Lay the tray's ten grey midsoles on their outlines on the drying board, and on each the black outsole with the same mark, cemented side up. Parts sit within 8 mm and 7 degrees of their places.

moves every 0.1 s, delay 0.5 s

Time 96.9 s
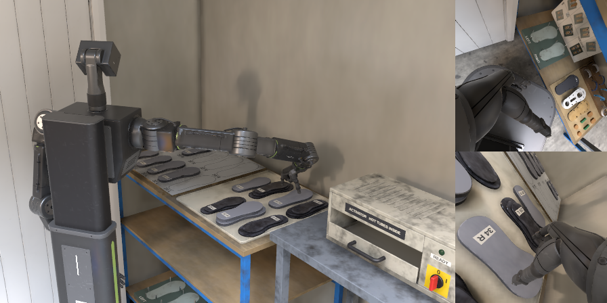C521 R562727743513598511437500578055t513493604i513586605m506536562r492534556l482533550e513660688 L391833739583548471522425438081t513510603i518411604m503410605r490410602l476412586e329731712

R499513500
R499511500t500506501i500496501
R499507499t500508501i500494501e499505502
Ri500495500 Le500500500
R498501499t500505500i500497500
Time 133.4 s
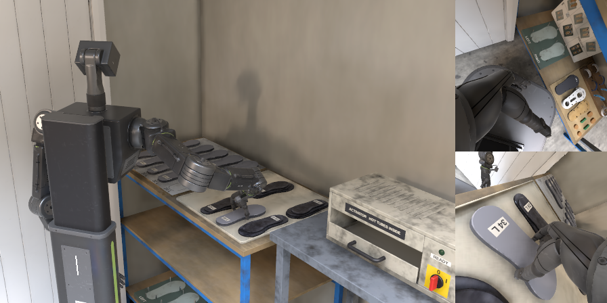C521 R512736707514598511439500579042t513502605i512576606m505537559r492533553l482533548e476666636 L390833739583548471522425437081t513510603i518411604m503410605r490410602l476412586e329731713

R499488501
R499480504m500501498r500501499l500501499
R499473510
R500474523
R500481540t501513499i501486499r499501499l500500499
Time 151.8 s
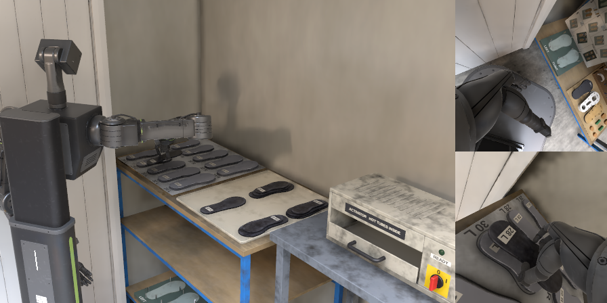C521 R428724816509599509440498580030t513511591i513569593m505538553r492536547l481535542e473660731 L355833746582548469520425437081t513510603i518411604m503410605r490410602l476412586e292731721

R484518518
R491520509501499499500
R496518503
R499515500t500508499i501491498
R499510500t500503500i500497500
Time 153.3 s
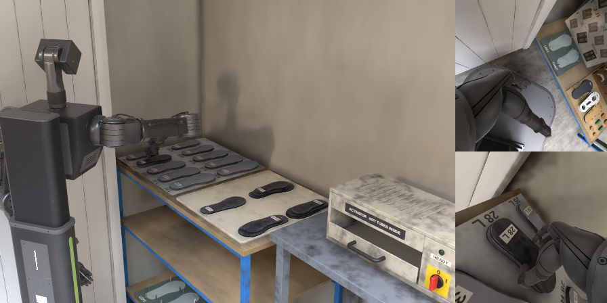C521 R414734835509599509438498579034t513509592i513572596m505538553r492536547l481535542e461666753 L355833746582548469520425437081t513510603i518411604m503410605r490410602l476412586e292731721

Rm500499503l500500501
Rr500500502l500500501
Rl500500501
Rr500500502l500500501
Rl500500501
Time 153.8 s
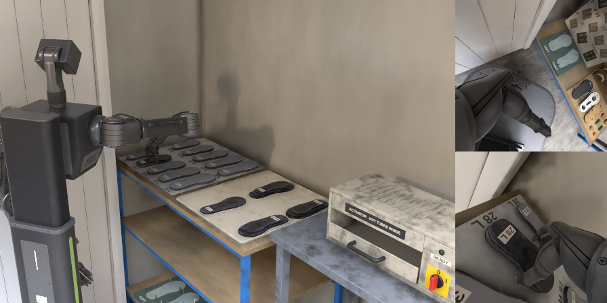C521 R414733835509599509438498579044t513501600i513577602m505538559r492534551l482533548e462665753 L355833746582548469520425437081t513510603i518411604m503410605r490410602l476412586e292731721

R499497499
R499494499
R499489499
R499485499e501490500
R502484497500502501500t500503497i500498498
R507485492500505501500t500505500i500495500
R516489484501511501500t500501499i500499498
R526493476501517500500t500502500i500498500
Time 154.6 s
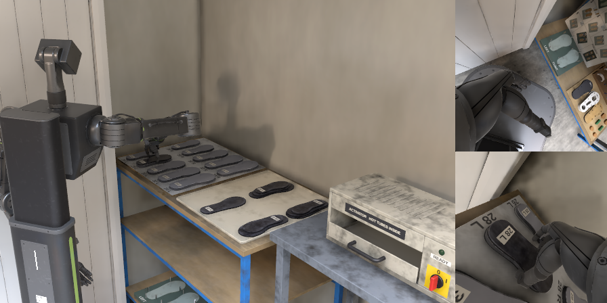C521 R414732835509599509438499579043t513501600i513577601m505537562r492534555l482533550e462665753 L355833746582548469520425437081t513510603i518411604m503410605r490410602l476412586e292731721

R536497467501524500500t500508499i500493499m500500498r500500499l500500499
R544498460501529501500t499500500i500499500m499500500r500500501l501500500
R549499455502533501500t500504500i500495499m500500499r500500499l500500499
R552499452502534501500t501508500i501491499m500500497r500500498l500500498
R553499451502535501500t501512499i501489498m500500497l500500498
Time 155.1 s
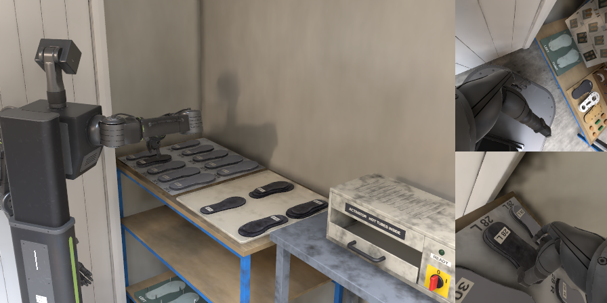C521 R417726832509599509444498583039t513504599i513574600m505537562r492534555l482533550e464661750 L355833746582548469520425437081t513510603i518411604m503410605r490410602l476412586e292731722

R553499450501535501500t500493498i500508499m500500502r500500502l500500501
R552499450501536501500t499492500i499508500m500500503r500500502
R551500449501536501500t499489498i499511499m500500503
R551500448501536501500
R550500447501536501500
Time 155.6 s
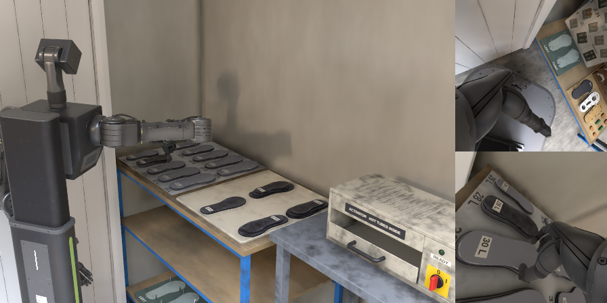C521 R436726815510599507482495598025t513513599i513564599m505537559r492534553l482533548e473663731 L355833746582548469520425437081t513510603i518411604m503410605r490410602l476412586e292731722

R550499447501536501500i500501500
R549499446501536501500
R548499446501536500500
R547500444501536500500
R546500444501535501500
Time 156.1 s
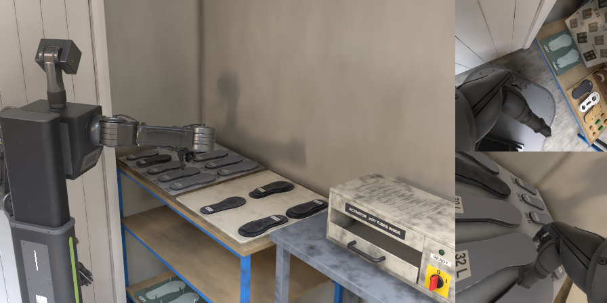C521 R457726795511599504531493595039t512504597i513574597m505536562r492534555l482533550e477663708 L355833746582548469520425437081t513510603i518411604m503410605r490410602l476412586e292731722

R546500443501536501500e489493463
R545500442500536501500e489494465
R544499441500536501500e488496467
R543499441500536501500e486496469 Le501499502
R542499441501536501500
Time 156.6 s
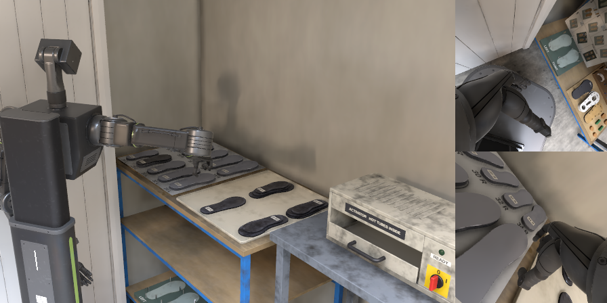C521 R475726776510599502569491572039t512504596i513575597m505536562r492534555l482533550e475660689 L355833746582548469520425437081t513510603i518411604m503410605r490410602l476412586e292731722

R541500440501536501500
R540501439501536501500
R539500438501536501500e489491482
R538500438501536501500e492485489
R538499437501536502500e494480493
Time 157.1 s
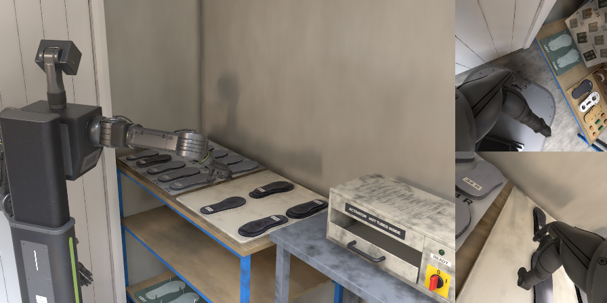C521 R494725751508600499596492526039t512504596i513575597m505536562r492534555l482533550e470657675 L355833746582548469520425437081t513510603i518411604m503410605r490410602l476412586e292731721

R537499437501535501500e497477499
R537498438501535501500e499477503
R537498438501535501500e500481504
R535498441501534501500e502488506
R531498446501531501500e503495506
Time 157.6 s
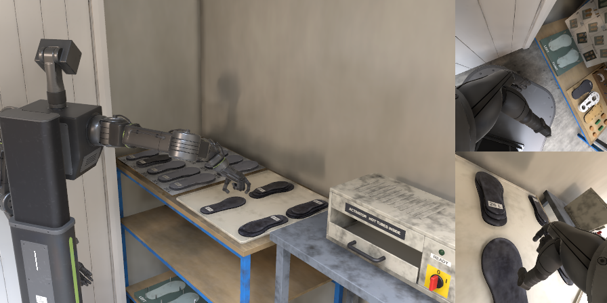C521 R510726726505600498597494477039t512504596i513575597m505536562r492534555l482533550e465654666 L355833746582548469520425437081t513510603i518411604m503410605r490410602l476412586e292731721

R524499456500525500500e504500506
R518499467500519500500e503501505
R511499479500513500500
R506499488
hold
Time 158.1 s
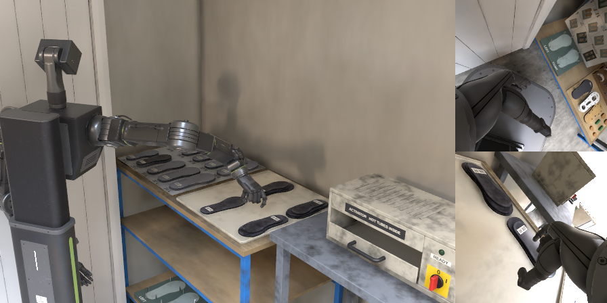C521 R525726702502600498576497434039t512504596i513575597m505536562r492534555l482533550e464646666 L355833746582548469520425437081t513510603i518411604m503410605r490410602l476412586e292731721

hold
hold
hold
R500506500
R500513499
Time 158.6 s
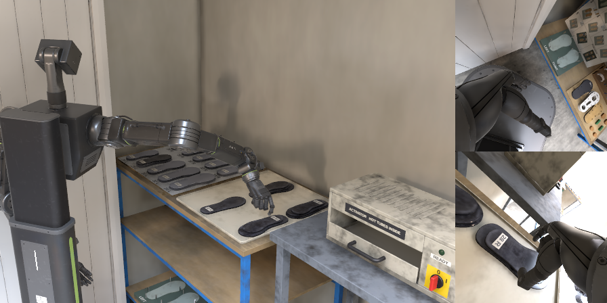C521 R531726691501600499559498420039t512504596i513575597m505536562r492534555l482533550e465646668 L355833746582548469520425437081t513510603i518411604m503410605r490410602l476412586e292731721

R500518499
R500520498
R500519499
R500518499
R499516500
R499512500t500503497i500497497
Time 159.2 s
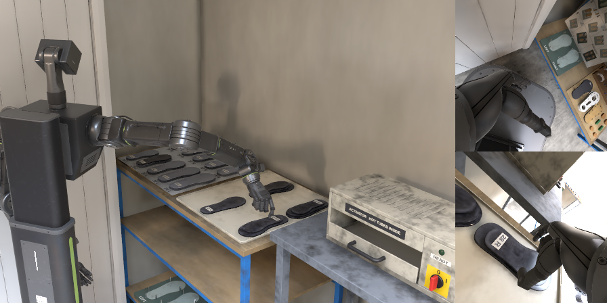C521 R532728690501600498559498419039t512504596i513575597m505536562r492534555l482533550e465647669 L355833746582548469520425437081t513510603i518411604m503410605r490410602l476412586e292731721

R499509500t500505494i500495494
R499507500t500505495i500495495
R499506500t500505497i500496497
R499505500t500501500i500499500
R499504500t500505500i501495500m500500499
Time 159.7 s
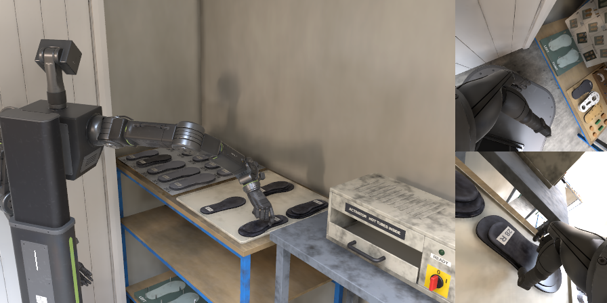C521 R532735690501600498559498419039t512504596i513575597m505536562r492534555l482533550e467649671 L355833746582548469520425437081t513510603i518411604m503410605r490410602l476412586e292731721

Rt500504500m500500498r500500498l501500499
Rm500500497l500500498
Rr500500498
hold
hold
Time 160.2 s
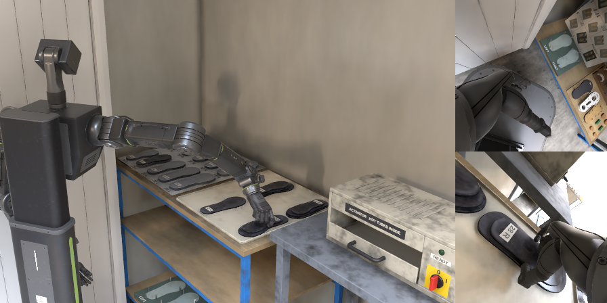C521 R532738690501600498559498419032t513509591i513571592m505536562r492534555l482533550e468650673 L355833746582548469520425437081t513510603i518411604m503410605r490410602l476412586e292731721

R499502500
R499501500m500500499r499501499l501500499
R500500500
hold
R499499500
R499498500
R499497500
R499496500
R499493500
R499490500
R499485500
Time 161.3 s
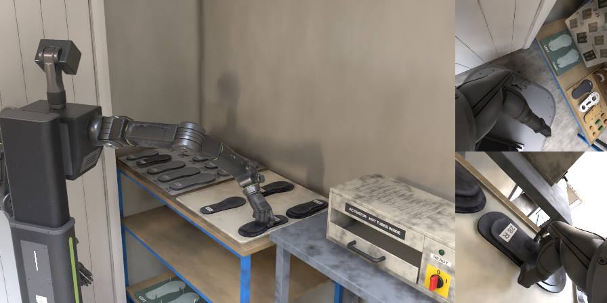C521 R532738690501600498559498419031t513510591i513570592m505536558r491535552l482533547e468650673 L355833746582548469520425437081t513510603i518411604m503410605r490410602l476412586e292731721

R499481501500499500500t500505499i500495499m500500499r500500499
R498474503502495502500
R497469508506489505500t500507499i501493499m500500498r500500498l500501499
R492471519509479509500t500508498i501491497
R487478532512469513500
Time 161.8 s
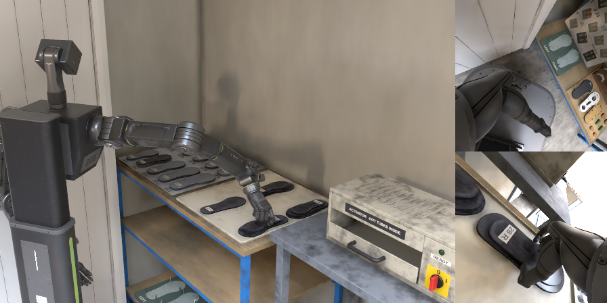C521 R532736690501600498559498419031t513510591i513569592m505536558r491535552l482533547e468649672 L355833746582548469520425437081t513510603i518411604m503410605r490410602l476412586e292731721

R484487543512461515500t500509498i502489497m500501498r500501498l500500498
R482494550510457515500e497502495
R481497554507456513500t499510498i502487497m500501498e501506500
R479499556505456511500e505509505
R478499556503455508500e508511509
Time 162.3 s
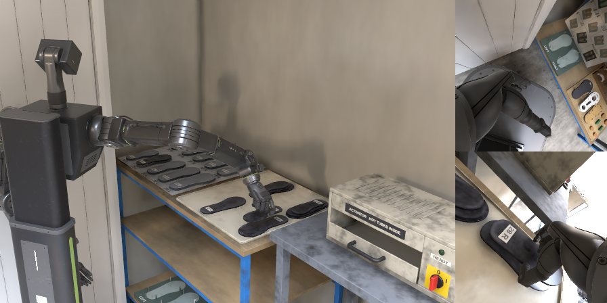C521 R531727692497600503567504426030t513511591i513570592m505537557r491535550l482534546e464645667 L355833746582548469520425437081t513510603i518411604m503410605r490410602l476412586e292731721

R477499556502455506500t500511497i501486496m500500499r500501499l500501499
R477499557501455504500
R477499557500456502500
R477500556500456501500
R477499556500456500500
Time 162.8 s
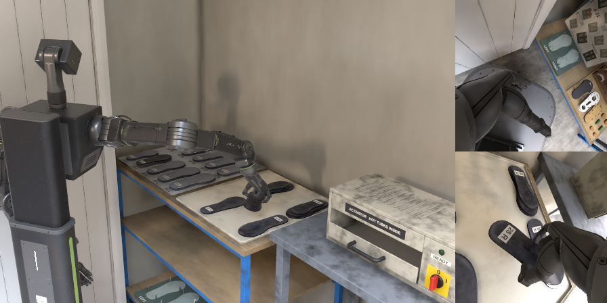C521 R524724711474596506593527473030t513511592i514570592m505538554r491536548l482534544e463645665 L355833746582548469520425437081t513510603i518411604m503410605r490410602l476412586e292731721

R476499555501456500500
R476499555501456499500
R476499555502455499500
R476499555504455498500
R475499554506456497500
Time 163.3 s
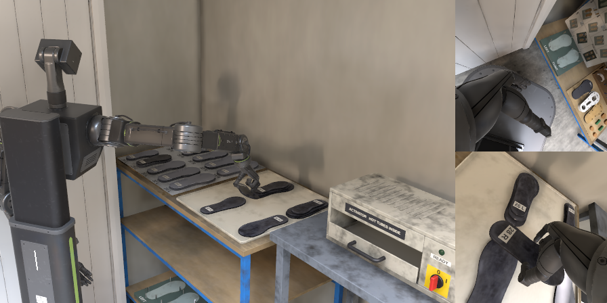C521 R515724733470595488589532532030t513511592i513570592m505538553r491536548l481535543e467649671 L355833746582548469520425437081t513510603i518411604m503410605r490410602l476412586e292731721

R475499553509456497500
R475499552512456497500
R476499551515457498500
R478499546518460499500
R481499540519465500500
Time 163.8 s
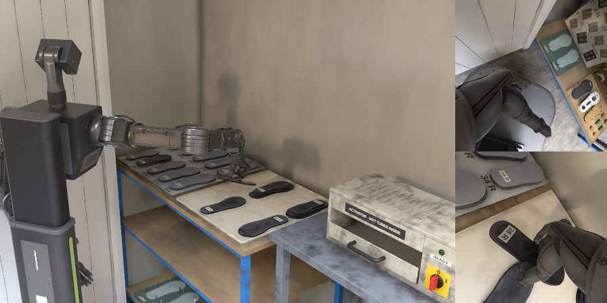C521 R507724755483595474554531578030t513511592i513570592m505538553r491536548l481535543e472655682 L355833746582548469520425437081t513510603i518411604m503410605r490410602l476412586e292731721

R486499530517473501500
R490499522513481501500
R494499512508489501500
hold
hold
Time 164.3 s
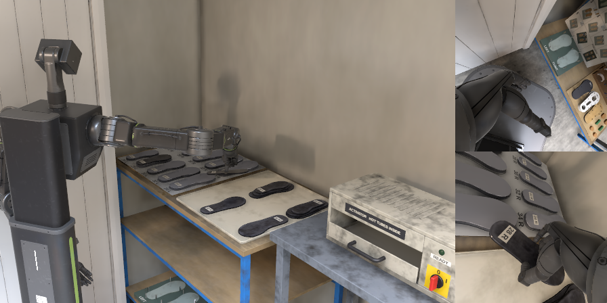C521 R498724776499599485500515599030t513511592i513570592m505538553r491536548l481535543e475660692 L355833746582548469520425437081t513510603i518411604m503410605r490410602l476412586e292731721

hold
hold
hold
B502498504
B506494516
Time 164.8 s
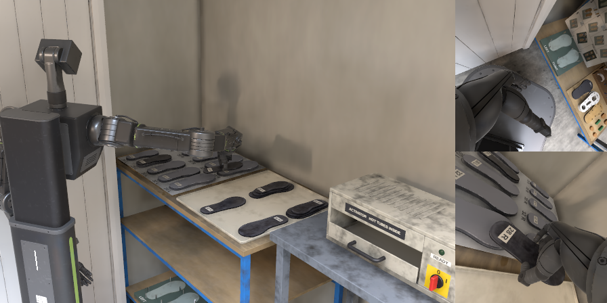C521 R494724785500600501473499596030t513511592i513570592m505538553r491536548l481535543e476663697 L355833746582548469520425437081t513510603i518411604m503410605r490410602l476412586e292731721

B512487533
B518481549
B523477560
B526475566
B527475567
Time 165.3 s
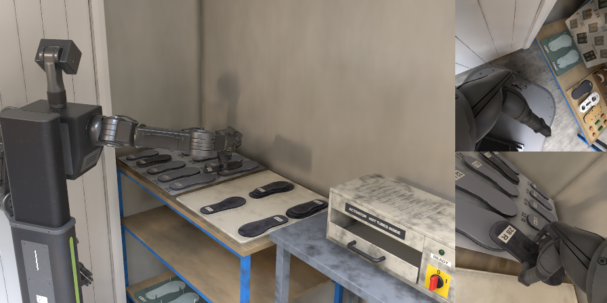C521 R494724787500600502472498596030t513511592i513570592m505538553r491536548l481535543e476663697 L355833746582548469520425437081t513510603i518411604m503410605r490410602l476412586e293731721

B525476563
Rt498511497r500500499 B520480554
B515485541
R498497497501500500500 B509491524
hold
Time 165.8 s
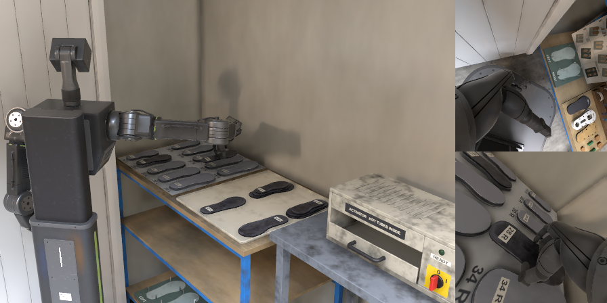C521 R489724823499600501453498588030t513511592i513570592m505538553r491536548l481535543e489663728 L361833755586548486533425442081t513510603i518411604m503410605r490410602l476412586e304731718

hold
hold
hold
hold
hold
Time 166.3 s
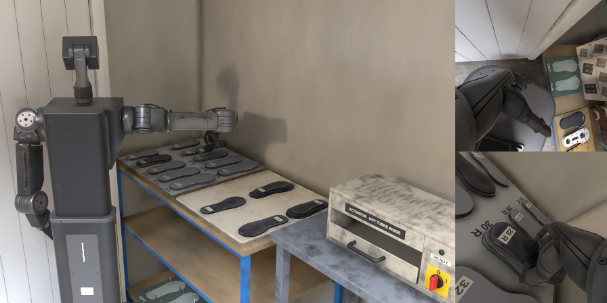C521 R480724849499600501441499580030t512512592i513570592m505538553r492536547l481535543e495663759 L364833763588548499541425448081t513510603i518411604m503410605r490410602l476412586e314731717

hold
hold
R493499506
R488499513
R480500523500501500500
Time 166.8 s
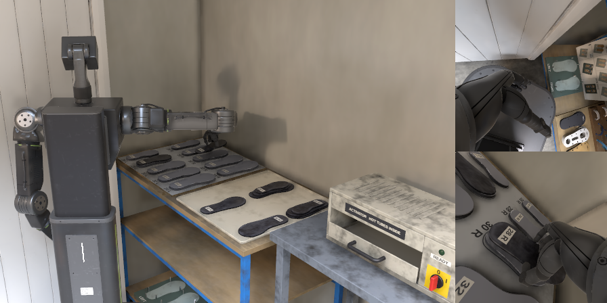C521 R480724849499600502441498580030t512512592i513570592m505538553r492536547l481535543e495663759 L364833762588548500541425448081t513510603i518411604m503410605r490410602l476412586e314731718

R474500530
R469501536t501511497i502487497
R466501539
R468506536501501500500
R473511530
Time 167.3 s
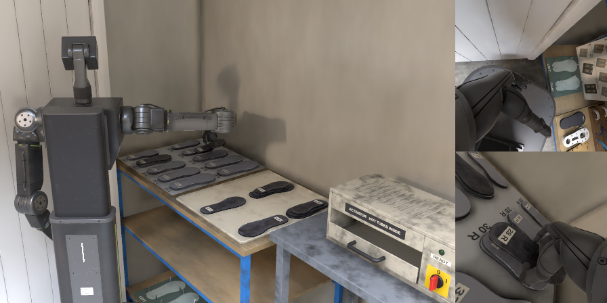C521 R478724851499600502441498580030t512512592i513570592m505538553r492536547l481535543e494664761 L364833762588548500541425448081t513510603i518411604m503410605r490410602l476412586e314731718

R482515519
R490517509501501499500
R496516503
R498514500t500508498i501490498
R499511499t500503499i500496499
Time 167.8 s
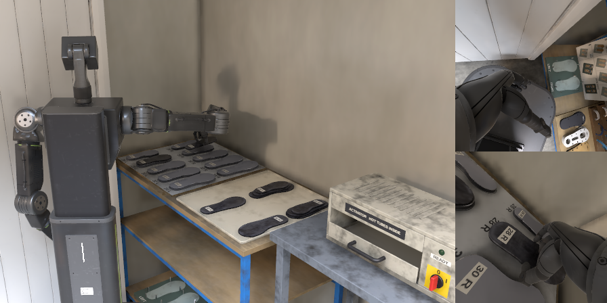C521 R467726866498600501441498581030t512512592i513570592m505538553r492536547l481535543e489669774 L364833762588548500541425448081t513510603i518411604m503410605r490410602l476412586e314731718

R499507499t500499500i500500501
R499502499500500500500t500499500i500502502
Rt499498501i500503503
R499497499t500497502i500503504
R499496499t500492507i500507508m500499504r500500502l500500502
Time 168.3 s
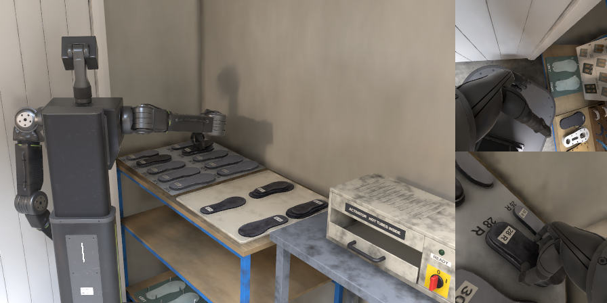C521 R463733869499600502442498582030t512511592i513570592m505538553r492536547l481535543e486673779 L364833762588548500541425448081t513510603i518411604m503410605r490410602l476412586e314731718

R500496499t501492508i500505506m500500505r500498505l500500503
R500496499m500500505r500499503l501498505
R499496499m500500505r500498505l500499502
R499496499m500499504r500499504l501498503
Rr500499504
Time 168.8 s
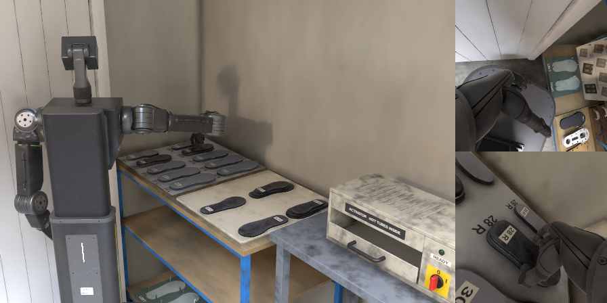C521 R463734869499600502442498582035t512508593i513574596m505538553r492536547l481535543e486673779 L364833762588548500541425448081t513510603i518411604m503410605r490410602l476412586e314731718

Rl501499502
R499498499m500500501l500500501
hold
hold
hold
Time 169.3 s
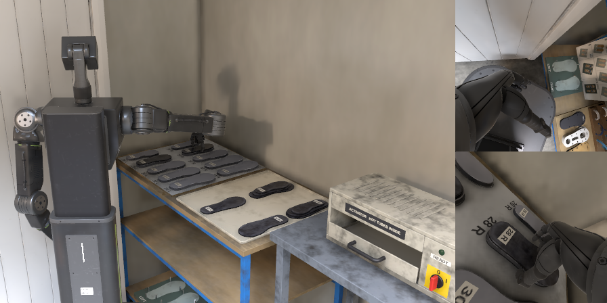C521 R463733869499600502442498582044t513501601i513578601m505537561r492534554l482533548e486673779 L364833762588548500541425448081t513510603i518411604m503410605r490410602l476412586e314731718

R499495499
R499491499
R499486499
R499484499
R499487499
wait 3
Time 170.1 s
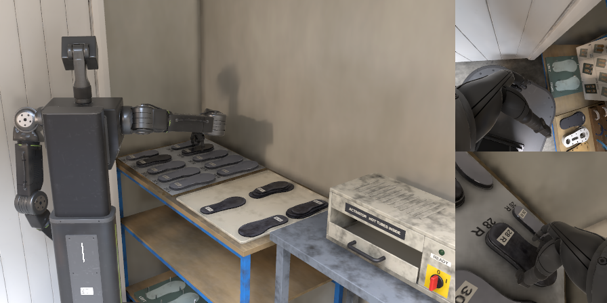C521 R464731869499600502442498582044t513501601i513578601m505536562r492534555l482532550e486672779 L364833762588548500541425448081t513510603i518411604m503410605r490410602l476412586e314731718

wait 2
Rt500497502i500503502
Rt500493503i500507503
Rt502490503i500507503
Rt501492501i500505501
Rt499496500i500504500
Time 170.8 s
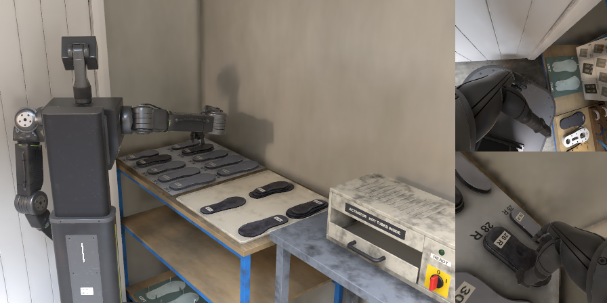C521 R464727869499600502442498582044t513501601i513578601m505536562r492534555l482532550e486671778 L364833762588548500541425448081t513510603i518411604m503410605r490410602l476412586e314731718

hold
Rt499499500
hold
Ri500498501
R501497496500502500500t500506502i500490502
R504495492500504500500t500512502
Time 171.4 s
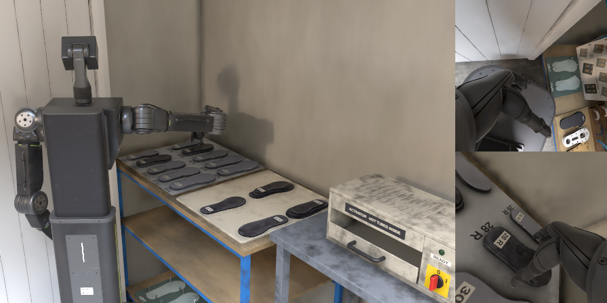C521 R464727869499600502442498582059t513490603i512587604m505536562r492534555l482532550e486671778 L364833762588548500541425448081t513510603i518411604m503410605r490410602l476412586e314731718

R510494484500509500500t500511501
R517495475500514500500t500504500i500497500
R525496464500520500500t500501499
R532497454500526500500t500501500i500497500
R537498447500530500500t500508501i500491501m500500498r500500499l500501499
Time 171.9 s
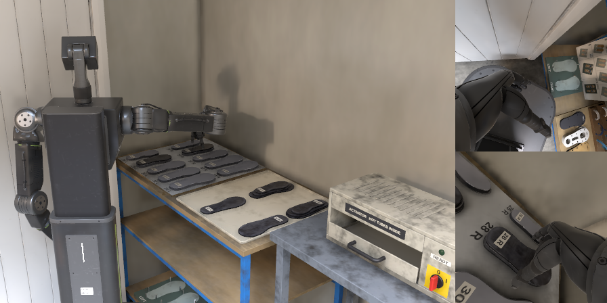C521 R464727869499600502443498582055t512492604i513582605m505536562r492534555l482532550e487671778 L364833762588548500541425448081t513510603i518411604m503410605r490410602l476412586e314731718

R540498443500533500500t500502500i500499500m500501500r500501500l500500501
R541498441500534501500t500508500i500494500m500500499r500500499l501500500
R542498440500535501500t500496499i500504499m500500501r500500501l501500501
R542498440500535501500t500496499i500504499e502472446
R542498440500535500500e498476449
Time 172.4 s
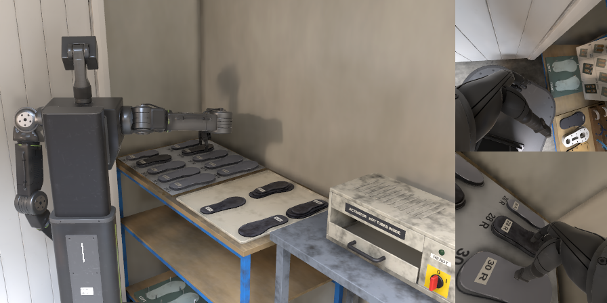C521 R471726859500600502461498592044t513501605i513577606m505536562r492534555l482532550e493666766 L364833762588548500541425448081t513510603i518411604m503410605r490410602l476412586e314731718

R542498440500535500500t500498500e495479451
R543499440500535500500i500501500e493482454
R543499440500535501500e491484457
R543499440499535501500e489486458
R543499440499536500500
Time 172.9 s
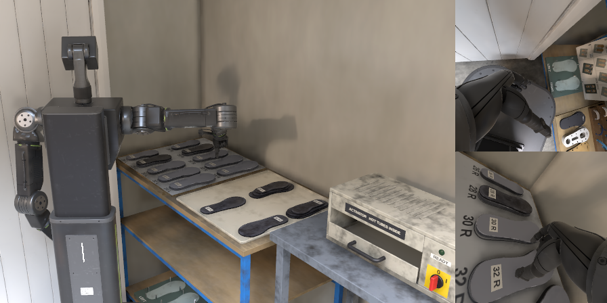C521 R490725834501600502512498599041t513502604i513576605m505537562r492534556l482533550e497654743 L364833762588548500541425448081t513510603i518411604m503410605r490410602l476412586e314731718

R543499440499536500500
R543498440499536500500
R543498440500535500500
R543498440500535500500
R544499441499535499500e490498478
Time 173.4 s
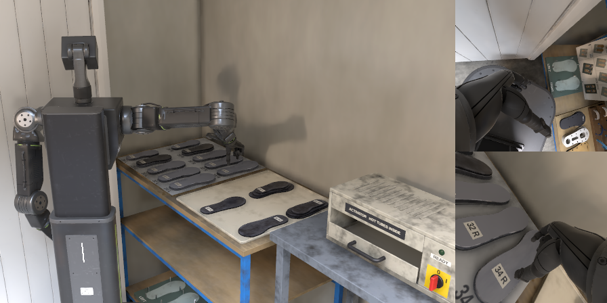C521 R508725810501600502556498583043t513501605i513577605m505537562r492534556l483533550e494647724 L364833762588548500541425448081t513510603i518411604m503410605r490410602l476412586e314731718

R544499440499536499500
R544499441499536500500
R543499440499536500500
R543498440499535500500
R543498441499535500500
